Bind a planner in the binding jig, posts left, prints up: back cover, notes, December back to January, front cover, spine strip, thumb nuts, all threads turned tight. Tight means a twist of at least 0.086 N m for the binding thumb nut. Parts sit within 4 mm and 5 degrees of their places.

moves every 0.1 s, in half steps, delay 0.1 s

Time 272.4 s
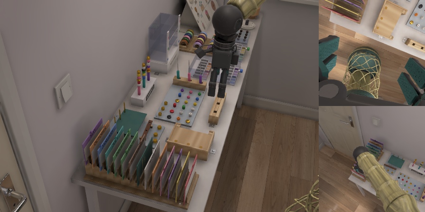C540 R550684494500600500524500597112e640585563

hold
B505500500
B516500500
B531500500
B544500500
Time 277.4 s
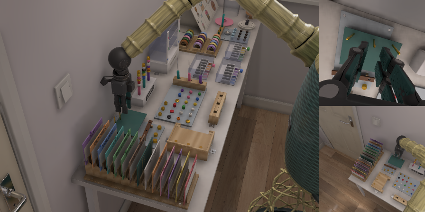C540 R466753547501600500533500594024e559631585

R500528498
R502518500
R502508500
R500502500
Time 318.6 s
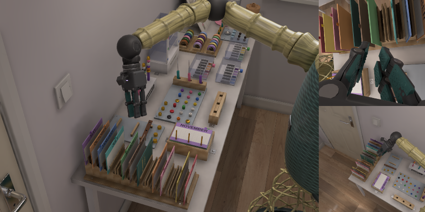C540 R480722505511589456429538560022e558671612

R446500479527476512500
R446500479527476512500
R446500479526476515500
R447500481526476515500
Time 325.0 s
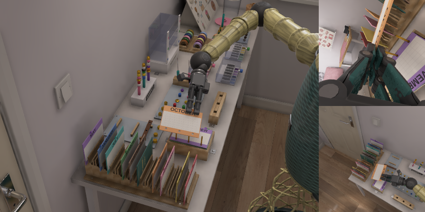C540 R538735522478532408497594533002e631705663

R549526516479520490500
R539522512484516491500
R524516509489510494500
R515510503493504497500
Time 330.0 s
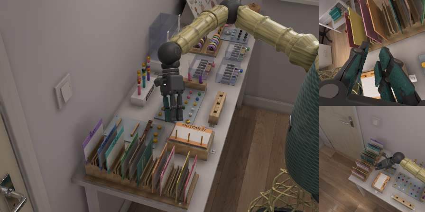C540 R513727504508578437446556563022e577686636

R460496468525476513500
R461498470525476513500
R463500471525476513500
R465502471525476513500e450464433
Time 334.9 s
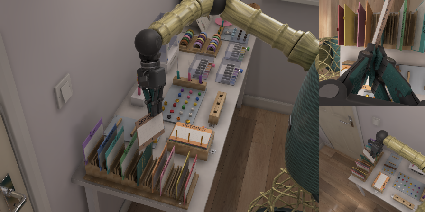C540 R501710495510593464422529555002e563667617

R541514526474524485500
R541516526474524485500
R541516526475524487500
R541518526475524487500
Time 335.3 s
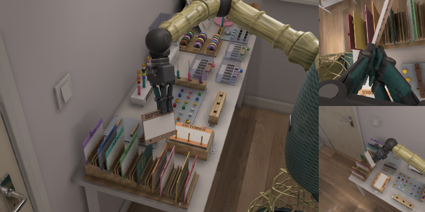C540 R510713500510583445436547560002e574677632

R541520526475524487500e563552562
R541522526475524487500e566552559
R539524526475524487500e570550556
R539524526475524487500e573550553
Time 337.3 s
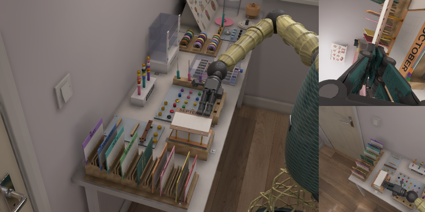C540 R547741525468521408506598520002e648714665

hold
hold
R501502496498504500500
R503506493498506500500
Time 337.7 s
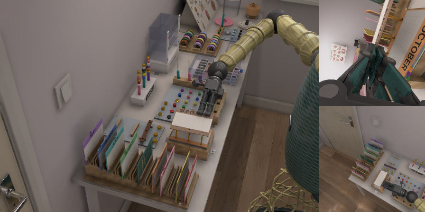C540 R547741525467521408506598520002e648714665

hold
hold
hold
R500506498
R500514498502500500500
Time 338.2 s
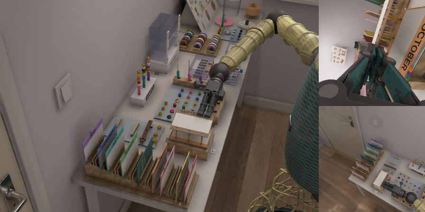C540 R547742525466520408507598519002e648714665

R500518498
R500520500
R500526500
R500532500
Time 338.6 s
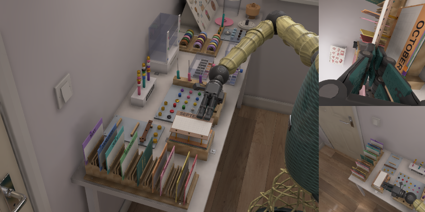C540 R547746525466521408507598520002e648716665

R498534500
R500532500
R500522500
R500514498
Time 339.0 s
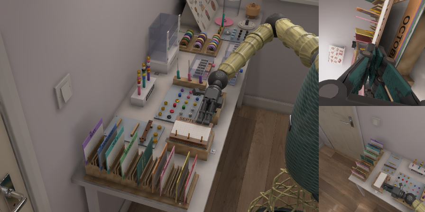C540 R547753525466521408507598520002e648720664

R500506498
hold
hold
R500500500500500500510
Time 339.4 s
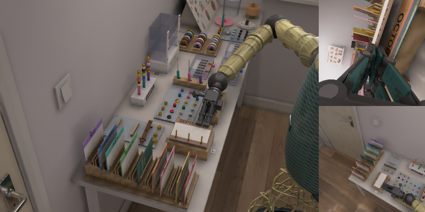C540 R547754525466521408507598520002e647720664

R500500500500500500504
R503500503
R505500511
R509500521
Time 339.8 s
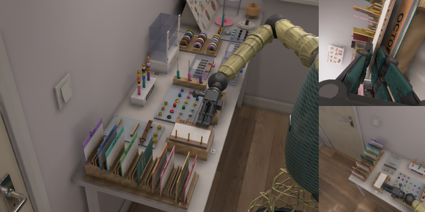C540 R547754525466521408507598520010e649720665

R511500532e540498504
R513490532502498502500
R510476526509492504500
R505456511516484507500
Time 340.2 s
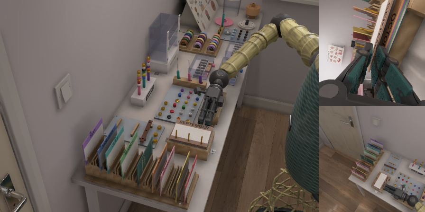C540 R550753532466522408506598521010e656716666

R500444498521478510500
R496446482525476511512
R493458467525476513500
R489470449525474513500e412492489
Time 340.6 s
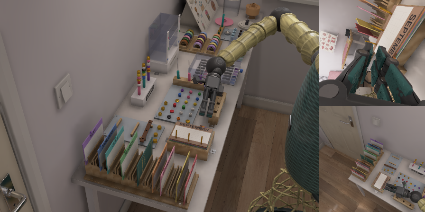C540 R550742531479535409494593537016e646709666

R484482438525474511500
R481488433525476511500
R483490432525476511500
R485488432525476513500e383476462
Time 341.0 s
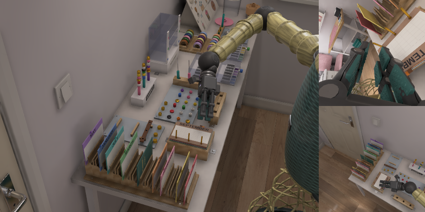C540 R546738518492550414478583551022e622706661

R483490434527476512500e384472458
R484492438527476510500e387466451
R485492440525474511500e392464446
R488494443525476513500e402466444
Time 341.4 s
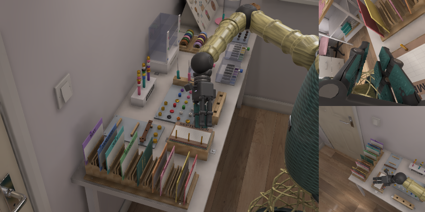C540 R543736504502566425461570560022e598700651

R486494446525476513500e405458441
R487496450525476513500e413454439
R488498454525476511500e418454434
R490498455525476511500e424456435
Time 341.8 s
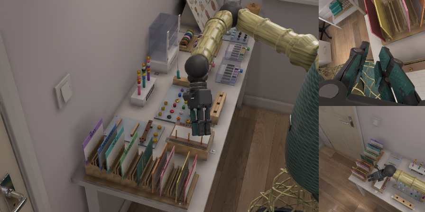C540 R540736493508579439444554563022e579691637

R489500457525476513500e430454434
R489502461525476513500e435456430
R490502463525476513500e439458425
R490502465525476511500
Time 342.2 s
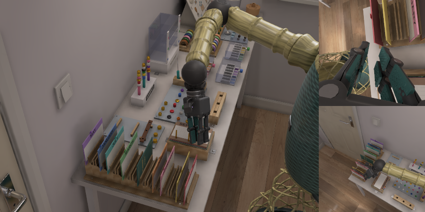C540 R537736484510590457429536560022e564682622

R490502465525476511500
R490502465525476513500
R490500463525476513500e453458418
R492502463525476513500
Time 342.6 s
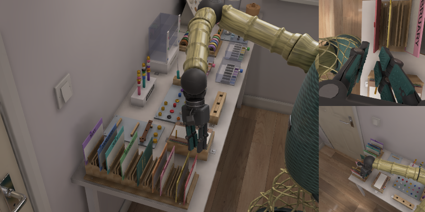C540 R535736477508597476416519551022e553672606

R490502465525476511500
R492502471523478509500
R492500475519482510500
R496502482512488508500e486482456
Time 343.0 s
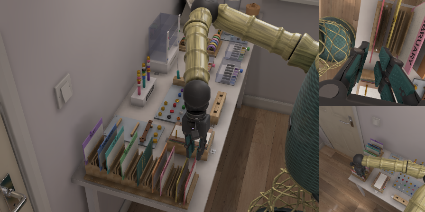C540 R533737469503600495408505538022e547664590

R497500488507492505500e490496475
R497500495504496501500e495498487
hold
hold
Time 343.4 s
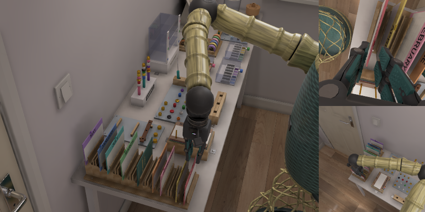C540 R532737467500600500406500533022e546663586

hold
hold
hold
R502514500500500502494
R502528500
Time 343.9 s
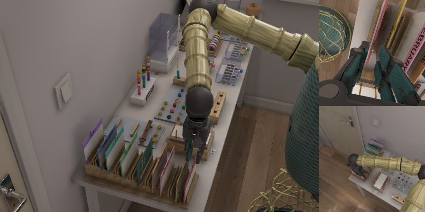C540 R532737467500600500406500533022e545663586

R502536500e494522499
R502538500e493524497
R500530500e495516497
R500518498e496512501
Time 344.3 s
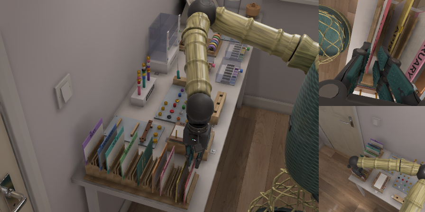C540 R533745467500600500406500533016e544667585

Re498506502
hold
hold
R500500500500500500484
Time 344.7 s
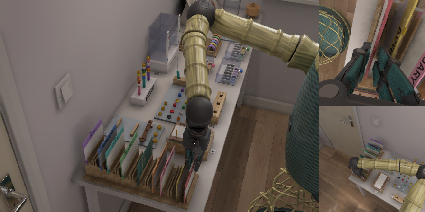C540 R532746467500600500406500533016e544668585

R500500500
hold
hold
hold
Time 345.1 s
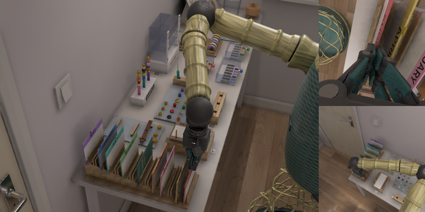C540 R532746467500600500406500533002e544668585

hold
R500484500
R500466500
R502436500e510470508
R502414500e514460509
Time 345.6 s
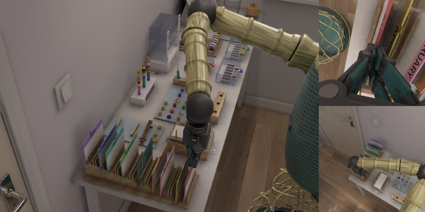C540 R533739467499600500406500533002e545664586

R501412506496504499500e520458516
R504424509493508495500e521472528
R506448519486512493500e522496544
R506472527482518492500e524518562
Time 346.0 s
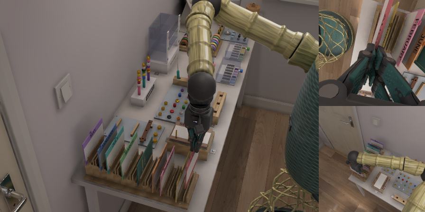C540 R533723469502600494408504538002e550658592

R510488535477522489500e529536576
R512498536475524487500e535544582
R510502537475524487500e539548584
R510502537475524487500e543548583
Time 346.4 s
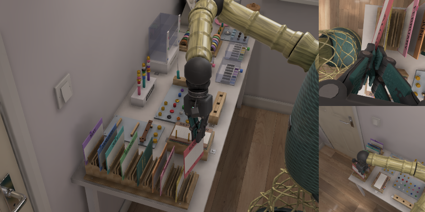C540 R536722477507597476417519552002e557666609

R510502537475524487500e547550582
R511502539475526487500e553550581
R511504539472526486500e558550577
R512504536473524488500e559554573
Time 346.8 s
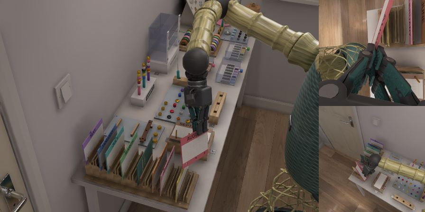C540 R538722486510589456430538561002e568676626

R510504537475524487500
R510506537475524487500
R509510539473524488500
R511512539473524488500e575552559
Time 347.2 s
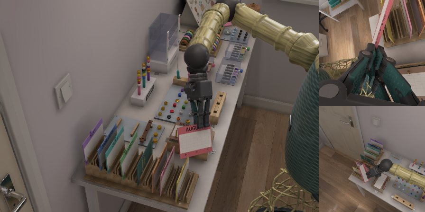C540 R540724494507578438446556563002e583687640

R511512539475526487500e576556555
R510512537475524487500e580554554
R508516537473524488500
R508520537473524488500
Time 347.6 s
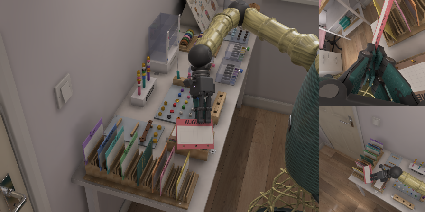C540 R542727502501564423463572559002e600698652

R509520539475526487500
R511522539475526487500
R510522537475524487500
R508524537475524487500
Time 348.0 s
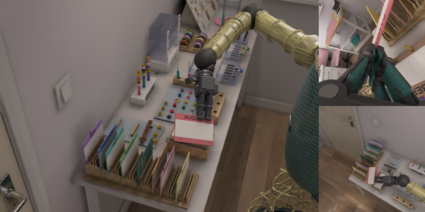C540 R544731511491548413481585549002e618706660

R509524539475524487500
R509524539473526488500e588540517
R510522537473524490500
R510522535475522489500
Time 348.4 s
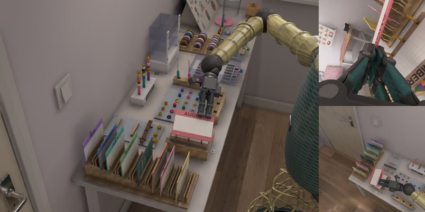C540 R546737519478531408497594533002e637713664

R506520529479520490500
R503516524484516491500
R501510516490512494500
R502506510493506497500
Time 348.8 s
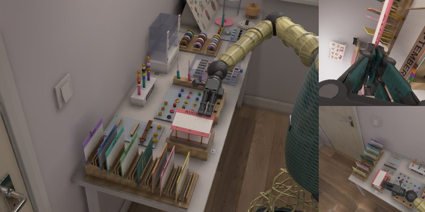C540 R547740525468522408506598521002e648717665

hold
hold
hold
R500508498
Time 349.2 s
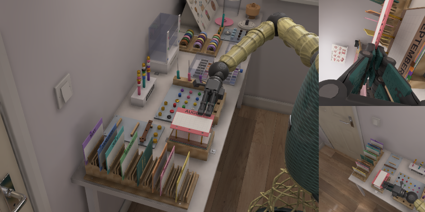C540 R547740525467520408506598519002e649717665

R500514498
R500518498500500498500
R500520498
R500524498
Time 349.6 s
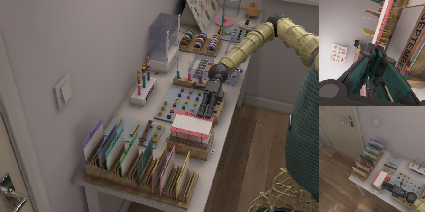C540 R547744525468520408507598519002e649719665

R500530498
R500534500
R500534500502500500500
R502526498
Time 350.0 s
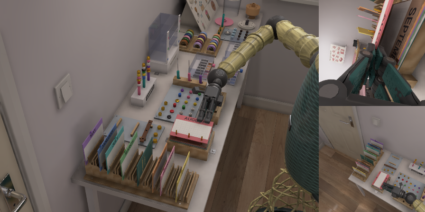C540 R547751525468521408507598519002e649722664

R502516498e503514497
R500508498e504512499
Re502504502
hold
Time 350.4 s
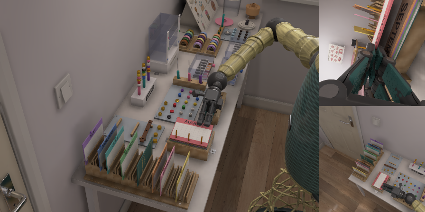C540 R547753525467521408507598520002e649724664

hold
R500500500500500500510
R500500500500500500504
R501500504
R505498511
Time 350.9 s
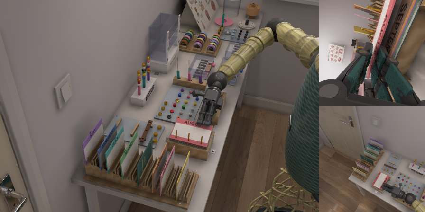C540 R547753525467521408507598520012e649724664

R509500521
R511500532
R512492534502498502500
R510476526509492504500
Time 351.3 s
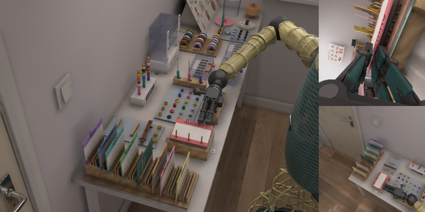C540 R549753531467521408507598520010e656721665

R503456514516484507500
R496442501521478510500
R479440488523476511512e442482498
R460448476525476513500e412494491
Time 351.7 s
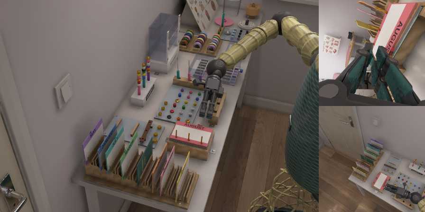C540 R550743533477531408498595532011e650714666

R441458466525476513500
R425466459525476513500
R418470455525474511500
R416472453525476511500e359484455
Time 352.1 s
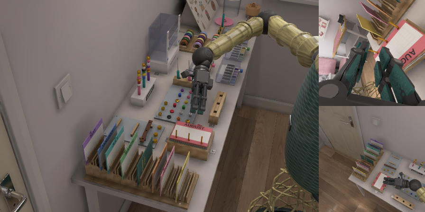C540 R536735526490547412482586548022e623713660

R418472455525476513500e366480448
R421472456525476513500e375470446
R423474458525476513500e382466440
R427480459525478513500e394464439
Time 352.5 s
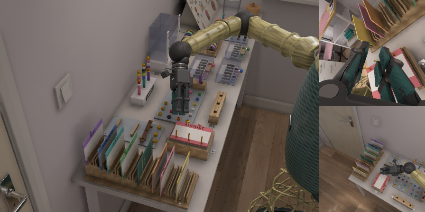C540 R518729517501562421465574558022e595707648

R430482462525478513500e402462436
R433484466525476513500e407456432
R437488467525476513500e415456431
R442492468526476515500e426458434
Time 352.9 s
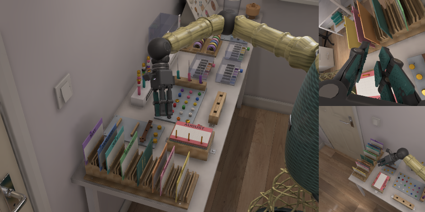C540 R503725509508576435448559562022e575699634

R445492471526476515500e432460433
R449496474525478513500
R451498474525478513500
R454502475525476513500
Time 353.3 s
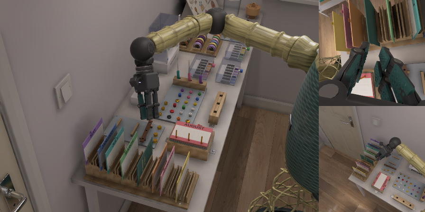C540 R491724503511587452433542561022e561690619

R454500477525476513500e452462431
R454502477526476515500e456468432
R454502477526476515500
R454502477525476513500
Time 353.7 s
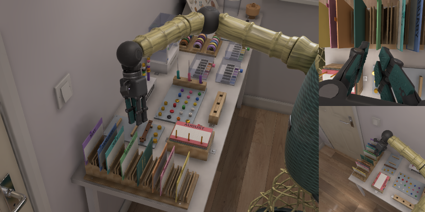C540 R481724498509595472419524553022e551682604

R456502477525476513500
R456502479523478513500e471470435
R461500480521480512500e477480444
R467502483519482510500
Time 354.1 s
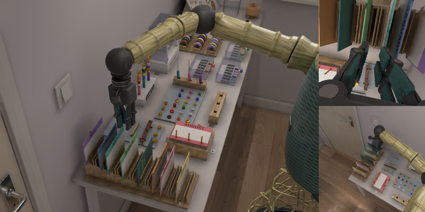C540 R472724493505599491409508541022e545676590

R477500489514488507500
R486502493507492505500
R493502497503496503500
hold
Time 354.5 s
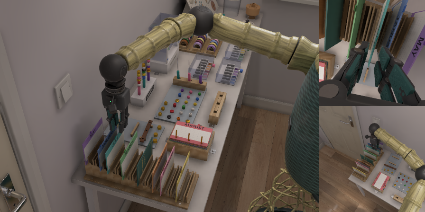C540 R467724491501600499406501534022e543673585

R500498498500500502500
hold
R500500500
hold
